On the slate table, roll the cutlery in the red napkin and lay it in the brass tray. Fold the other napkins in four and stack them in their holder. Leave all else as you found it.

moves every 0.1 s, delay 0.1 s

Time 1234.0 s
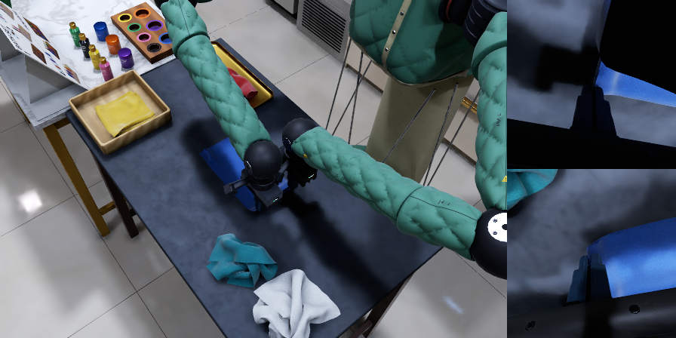C554 R506770410498600503440496580002e455678517 L528770427498600503440496580002e606670337

R503510498 L504510499
R502506499 L502506499
R501504500 L502503499500500500510
L502500499500500500506
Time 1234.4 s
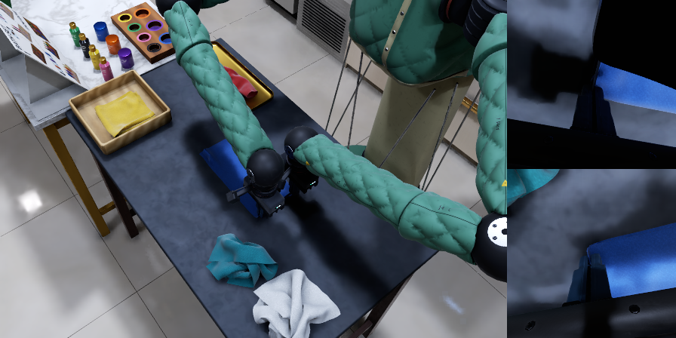C554 R507775409498600503440496580002e456681515 L529774426498600503440496580002e607672337

L503499499500500500523
L504497497
L504495496499500500530
L503492495
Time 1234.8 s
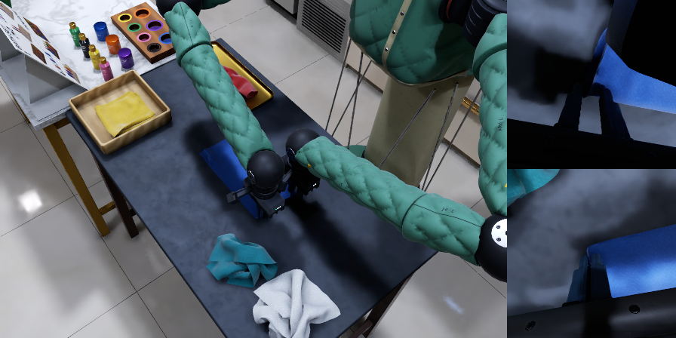C554 R507775409498600503440496580002e456681515 L531774424498600503440496580035e610671336

L502491496500500500504
L501492498
L500495500
L500497501
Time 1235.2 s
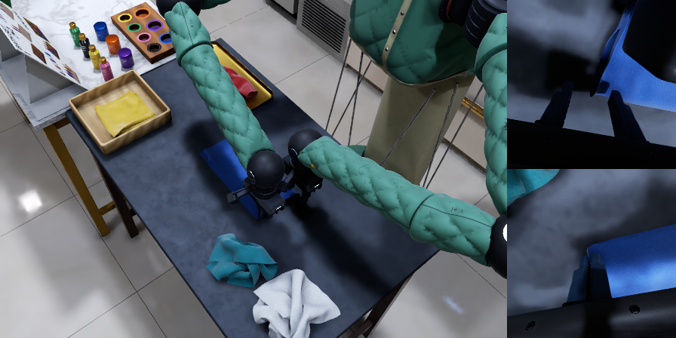C554 R507775409498600503440496580002e456681515 L531771422498600503440496580046e612670335

hold
hold
L499499502
L498501504500500500497
L497504506
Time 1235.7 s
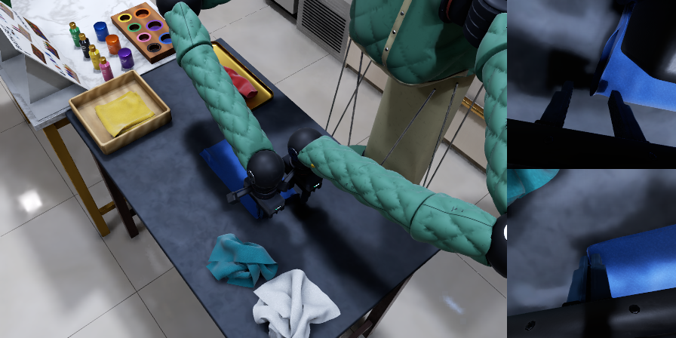C554 R507775409498600503440496580002e456681515 L531771422498600503440496580046e611670336

L496506506e488503503
L496507505
L498507503
L501507502
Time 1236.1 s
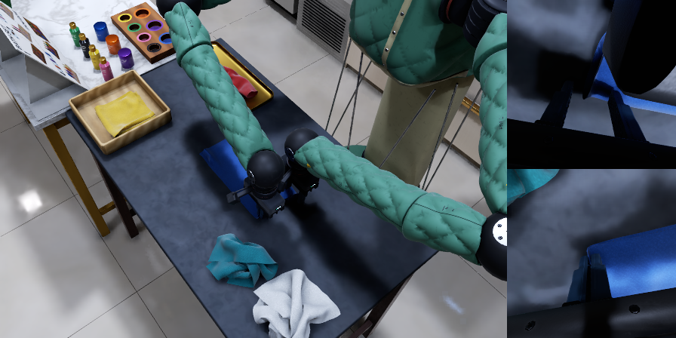C554 R507775409498600503440496580002e456681515 L529775424498600503440496580043e608671336

L501506501
L500503501
L500501501
hold
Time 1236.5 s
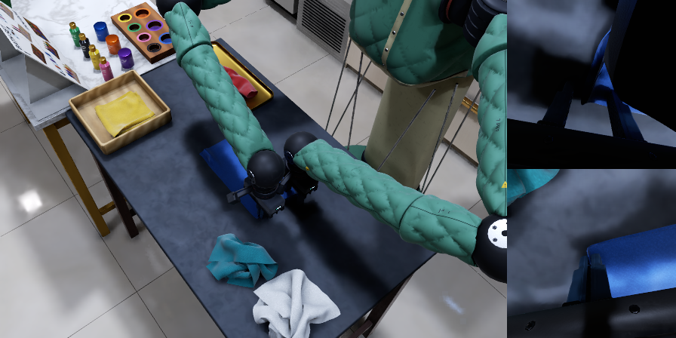C554 R507775409498600503440496580002e456681515 L529777424498600503440496580043e607672337

L500500502500500500495
hold
R500499502 L499500503501500501496
L499500504
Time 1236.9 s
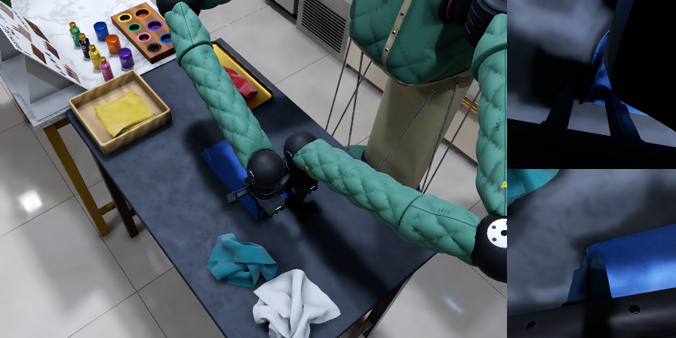C554 R507775409498600503440496580002e456681515 L529777424498600503439496580035e607673337

R499498502 L499500504501500501495
R499498502 L498500505
R499498503 L498500505501500501493
L498500505
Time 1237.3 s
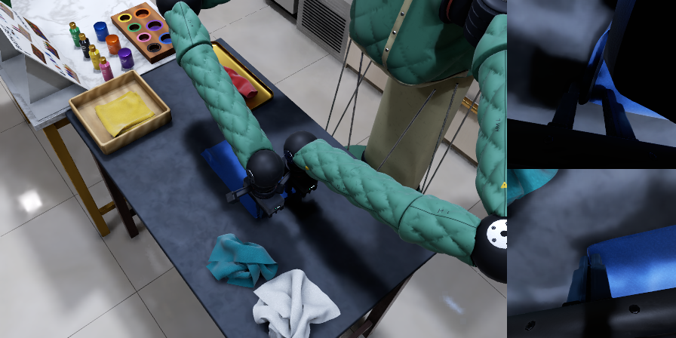C554 R507775409498600503440496580002e455681516 L528777425497600504439495579024e607673337

R500499502 L499500504501500501497
R500499502 L499500504
L499500504501500501497
R500498502 L499500504502500501500
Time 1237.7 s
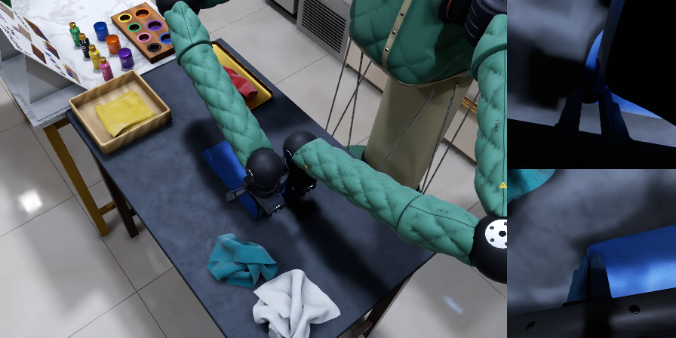C554 R506775410498600503440496580002e455681516 L528777426496600505439494579018e607673337

R499498502 L499500503
L499500503
R500499502
hold
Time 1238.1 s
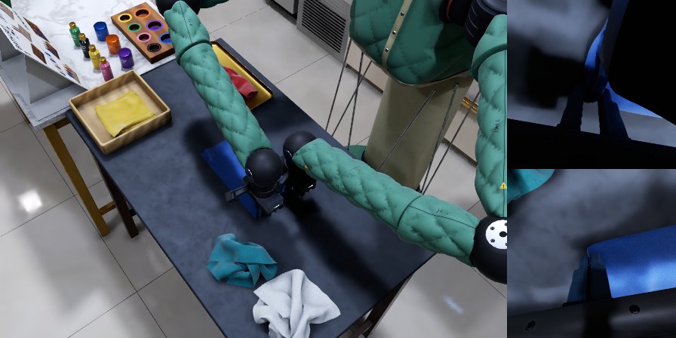C554 R506775410498600503440496580002e455681517 L528776426496600506439493579019e607674337

hold
L500500502501500501496
R500498502 L499500503501500501491
L499500504
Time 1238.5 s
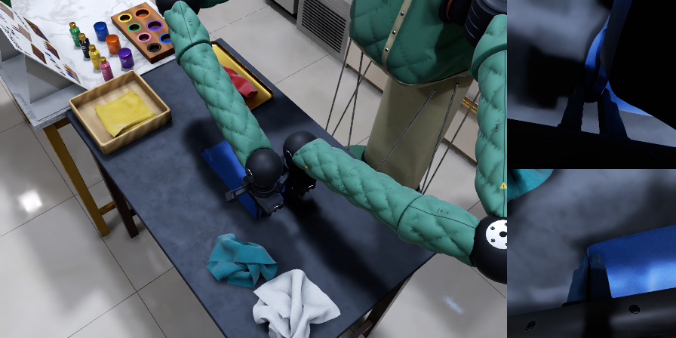C554 R506775410498600503440496580002e455681517 L527777427496600506439492579011e607674337

R499498502 L499500504501501501500
L499500504
R500499502 L499500503501500501495
R500499503 L498499504501500501495
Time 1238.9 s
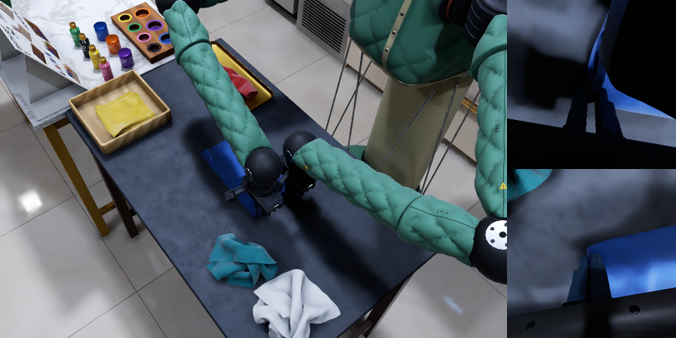C554 R506775410498600503440496580002e455681517 L527777427495600507440491579003e607674337

L499499503
R499498502 L499499503500500500500
hold
R500498502 L499498502
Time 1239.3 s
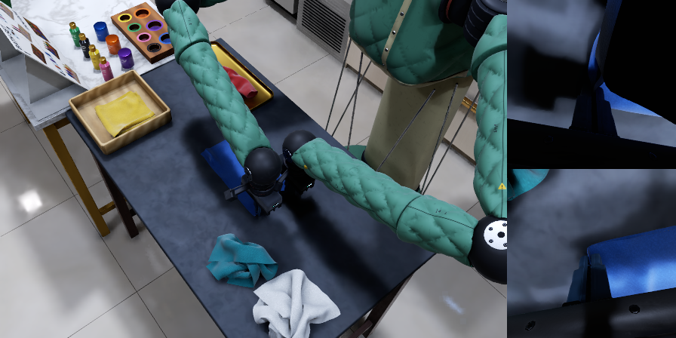C554 R505775411498600503440496580002e455681518 L526776428494600507440491579003e606674337

L500498502
hold
hold
L500498501
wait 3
R500496501 L501496502
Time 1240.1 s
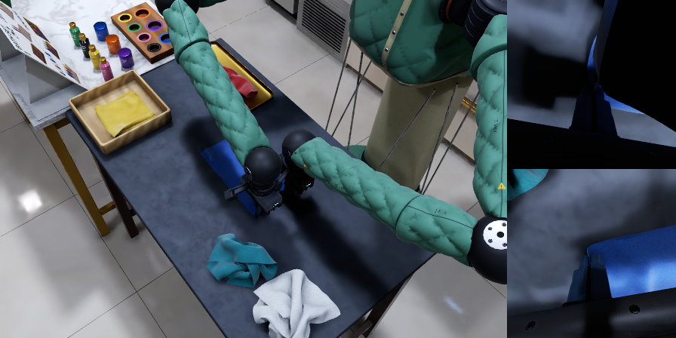C554 R505775411498600503440496580002e455681518 L526776428494600508440491579003e606674337

R500492502 L500492502499500499500
R499486503499500499500 L499486503497500498500e489492502
R498481505498500499500 L499481504496500497500e484486503
R496476507498500499500 L497476506496500497500
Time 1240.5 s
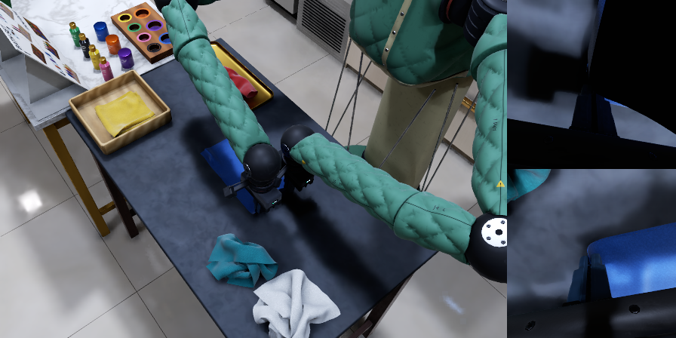C554 R505770412499600502440498580002e453678520 L526771429497600504440494580003e603670337

R495474508499500499500 L496474507496500497500
R494472509499500499500 L495472509497500498500
R494472511e494487511 L494472510498500498500
R490471514e493484514 L491471513499500499500
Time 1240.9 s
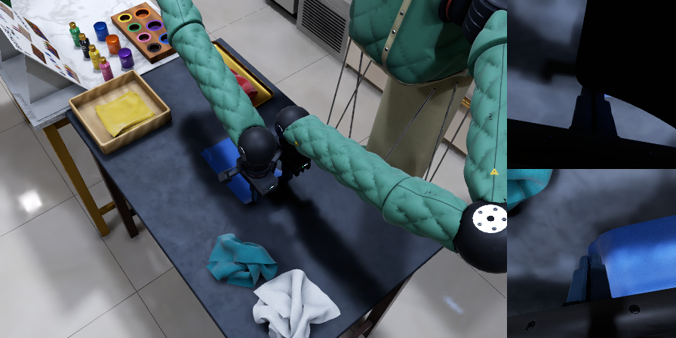C554 R502759415500600500440500580002e450672526 L524760432500600500439500580003e597665339

R488469517500500499500e493484516 L488470517
R486471519 L486472520
R485473521 L485473522499500501500
R484474522501500500500 L484473523e472488511
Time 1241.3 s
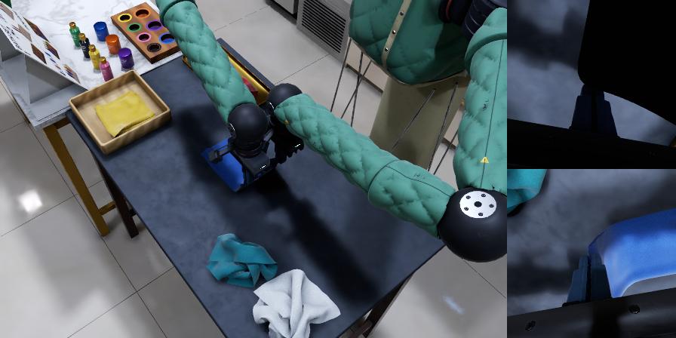C554 R496748423500600500440500580002e446664535 L518749439500600499439500580003e588659342

R485474522 L484475524
R485475522 L483475524499500501500
R484476523500500499500 L484477524
R483476524 L483476523e473489515
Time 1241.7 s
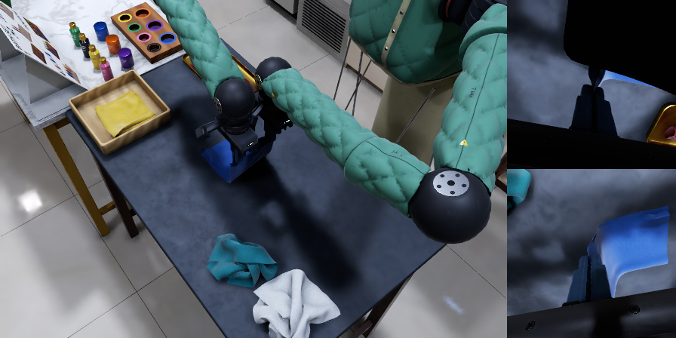C554 R490738432501600501440500580002e444658546 L511739449498600498439500580003e577654347

R482476525 L483476523500500501500
R482475525501500500500 L483475522
R482474524501502500500e497488526 L485475520499502501500
R483475524501504499500e498487526 L486474518499504501500
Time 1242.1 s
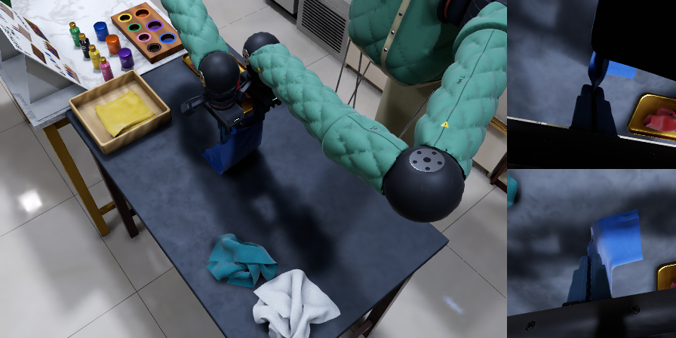C554 R482728442501600501440500580002e442653559 L503729458497600498440500580003e567648353

R482474523500506499500 L486474517500506501500
R481474523500508500500 L486474516500508501500
R481473523501510500500 L486474516500510501500
R482475524501512500500 L487476516499512501500
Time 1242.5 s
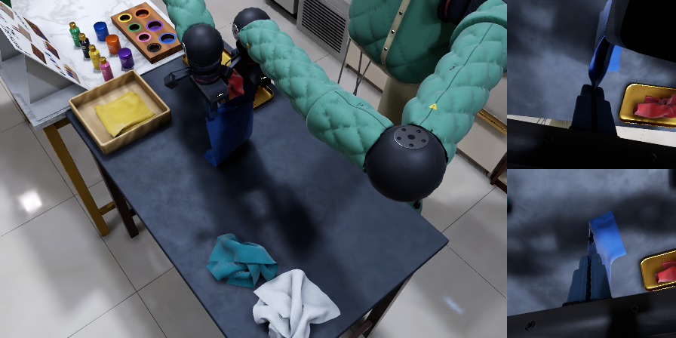C554 R473717452502600501450500586002e442647572 L497718465496600498450500586003e560642358

R483477523500512499500 L488477515499512501500
R489485516500508500500 L493485510500508501500
R497494506 L498494503
hold
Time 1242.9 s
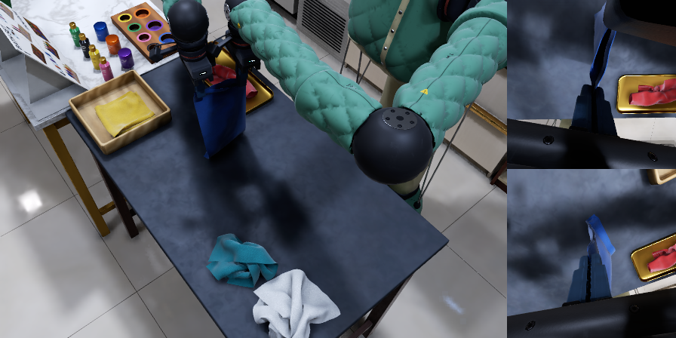C554 R468711459503600501460500592002e442645581 L493712469495600498460500592003e557639361

R502499497
hold
hold
hold
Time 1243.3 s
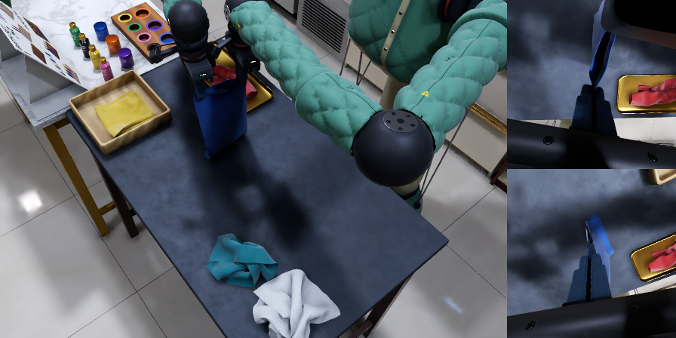C554 R468711458503600501460500592002e442645580 L493712469495600498460500592003e557639361

R502498500
hold
hold
hold
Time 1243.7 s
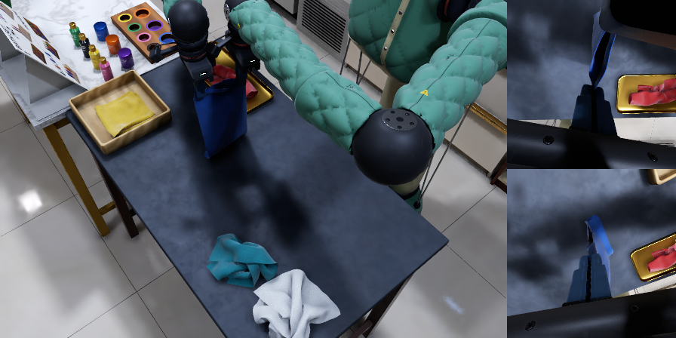C554 R468711458503600501460500592002e442645580 L493712469495600498460500592003e557639361

hold
hold
hold
R493492511500506500500 L495492507500506501500e494497505
R484486523500513499500 L488486514499513501500
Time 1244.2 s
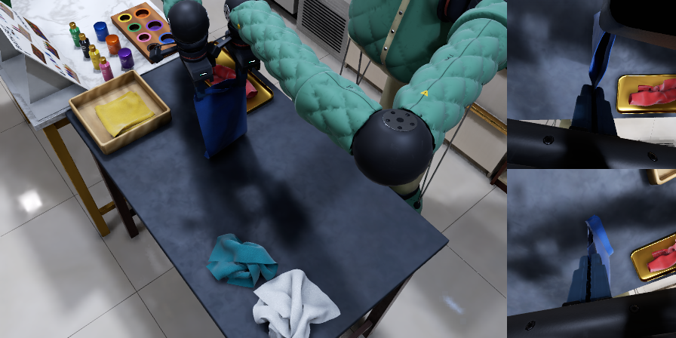C554 R467710459503600501463500593002e442644582 L492712470494600498463499593003e556638362

R480485532500516499500 L483486519499515501500
R480490534500515500500e504500533 L482490521499515500500
R482494533500515500500e505500533 L482494519500515500500
R482495533501516500500e506501533 L482496519500516500500
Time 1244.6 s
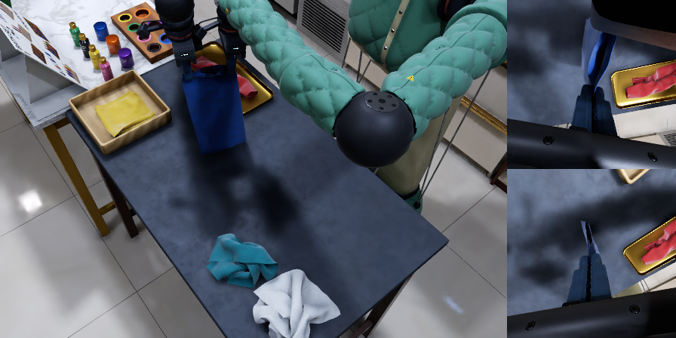C554 R459706473504600500484501599002e444643598 L484707478494600498484501599003e548636369

R483497533501516500500e507504533 L483497518501516500500
R484496534500516500500e509503533 L483496518501516500500
R485497534500516499500 L483496518501516501500
R485497534500516499500 L483497519500516501495
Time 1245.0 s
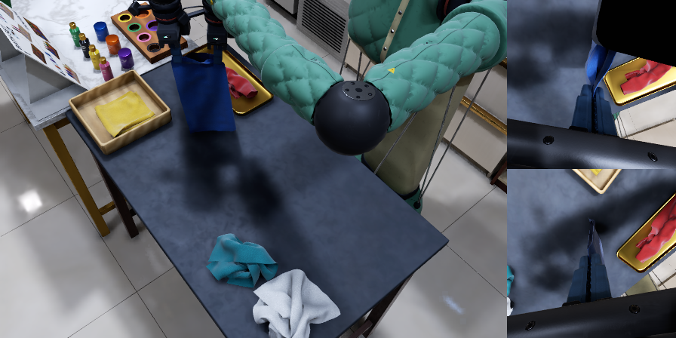C554 R451706487505600499508501600002e449644614 L477707486494600501508500600003e541638376

R484496533500516499500 L482497518500516500500e482504518
R484497533500517499500 L482498518500517500500
R485498532500516499500 L482498518500517501500
R485499532500516500500 L482499517500516501500
